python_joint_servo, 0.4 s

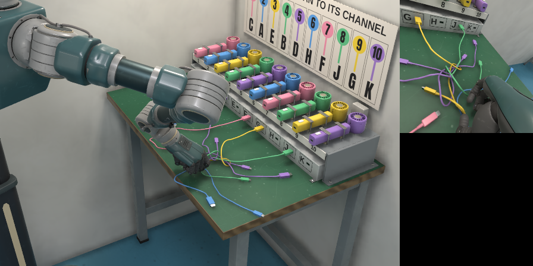R joints 69 65 -122 124 -161 79 -23, 375 -287 10, 16 14 -98, 40 -91 -7, 13, tips 17 27 106, 17 67 108, 7 43 74, -10 41 63, -22 39 57. Torso joints 758. Base. Camera -484 -1045 892, 64 54 -55, 65 -76 0
arm.servo_j([1.213, 1.143, -2.135, 2.171, -2.807, 1.387, -0.409])
arm.gripper.move(0.013)
arm.move_thumb(0.017, 0.027, 0.106)
arm.move_index(0.017, 0.067, 0.108)
arm.move_middle(0.007, 0.043, 0.074)
arm.move_ring(-0.010, 0.041, 0.063)
arm.move_little(-0.022, 0.039, 0.057)
torso.move(0.758)
base.move(0.000, 0.000, 0.000)

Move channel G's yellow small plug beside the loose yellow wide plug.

arm.servo_j([1.241, 1.156, -2.112, 2.208, -2.761, 1.428, -0.422])
arm.gripper.move(0.011)
arm.move_thumb(0.017, 0.028, 0.106)
arm.move_index(0.018, 0.065, 0.107)
arm.move_ring(-0.010, 0.041, 0.065)
arm.move_little(-0.021, 0.039, 0.059)
